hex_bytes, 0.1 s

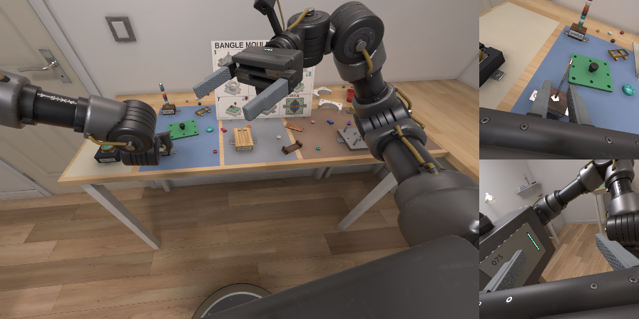R -24 143 249, -71 17 -69, -67 16 73, 110. L -281 417 464, -26 54 80, 95 0 31, 26. Base. Head -15 48. Camera 489, 0 75 66, 100 0 0

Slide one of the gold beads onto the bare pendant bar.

8008008008008008000007707CC7797B77EB835C42800800800800800
